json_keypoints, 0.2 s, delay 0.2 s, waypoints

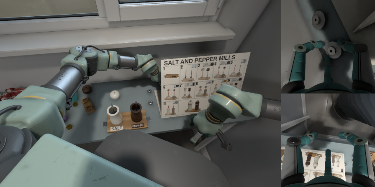R 365 -123 88, 0 0 -100, -15 99 0, 63, tips 0 -40 147, 34 20 147, -34 20 146. L 671 97 25, 48 -34 -81, -83 -47 -29, 47, tips 0 35 146, 22 -12 144, -29 -20 146. Base. Head 21 52. Camera 96 27 612, 57 22 -79, 37 -93 0
{"right": {"points": [364.9, -123.0, 207.6, 371.5, -164.1, 87.6, 359.0, -81.9, 87.6], "thumb": [0.0, -39.6, 146.8], "index": [34.3, 20.0, 146.9], "middle": [-34.2, 19.7, 146.5]}, "left": {"points": [614.3, 138.0, 122.2, 643.4, 81.1, 15.2, 699.5, 112.4, 34.9], "thumb": [0.0, 35.1, 146.3], "index": [21.9, -12.5, 143.9], "middle": [-28.5, -19.5, 145.8]}, "base": [0.0, 0.0, 0.000], "head": [0.375, 0.910]}

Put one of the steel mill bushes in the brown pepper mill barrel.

{"right": {"points": [364.8, -123.1, 207.6, 371.8, -164.0, 87.5, 358.6, -81.0, 87.8], "thumb": [0.0, -40.2, 146.8], "index": [34.2, 19.9, 147.0], "middle": [-35.2, 19.6, 146.4]}, "left": {"points": [609.7, 147.8, 121.6, 648.5, 96.8, 17.0, 689.9, 123.4, 32.0], "thumb": [0.0, 28.0, 144.5], "index": [20.7, -11.7, 144.0], "middle": [-22.6, -11.5, 144.0]}, "base": [0.0, 0.1, -0.001]}
